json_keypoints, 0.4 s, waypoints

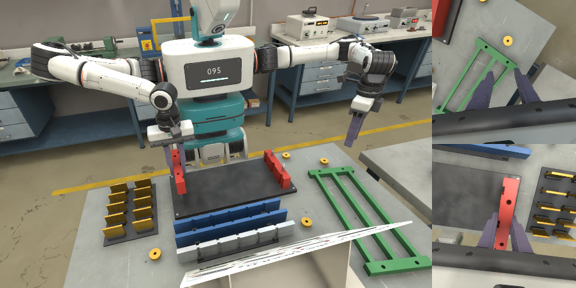R 352 -181 945, 0 0 -100, 1 -100 0, 26. L 408 410 981, -1 0 -100, -59 81 0, 46. Base. Camera 951 -176 1464, -79 17 -59, 24 97 -4
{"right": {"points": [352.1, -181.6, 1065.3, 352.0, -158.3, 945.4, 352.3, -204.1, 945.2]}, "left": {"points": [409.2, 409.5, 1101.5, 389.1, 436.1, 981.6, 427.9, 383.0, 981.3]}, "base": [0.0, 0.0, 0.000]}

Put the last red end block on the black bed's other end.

{"right": {"points": [352.4, -181.4, 1056.9, 352.4, -171.2, 936.9, 352.6, -191.2, 936.8]}, "left": {"points": [408.9, 409.7, 1101.5, 388.9, 436.2, 981.6, 427.7, 383.1, 981.4]}}
